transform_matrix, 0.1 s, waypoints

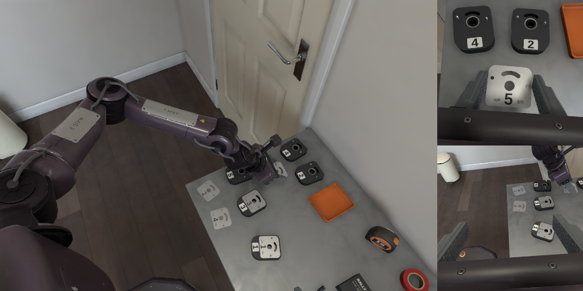R 378 -94 289, -1 87 -50, 100 0 -2, 110. L 627 229 53, 62 -7 -78, -12 -99 0, 59. Camera 313 -88 865, 20 50 -84, 90 -44 -5
right matrix: 0.014 1.000 -0.007 0.378 0.499 -0.001 0.867 -0.094 0.867 -0.015 -0.499 0.289; gripper: 0.110
left matrix: 0.777 -0.117 0.619 0.627 -0.091 -0.993 -0.073 0.229 0.623 0.000 -0.782 0.053; gripper: 0.059

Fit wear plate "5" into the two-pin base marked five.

right matrix: 0.013 1.000 -0.006 0.378 0.499 -0.001 0.867 -0.095 0.867 -0.014 -0.499 0.289
left matrix: 0.773 -0.122 0.622 0.618 -0.098 -0.993 -0.073 0.236 0.626 -0.005 -0.780 0.053; gripper: 0.045
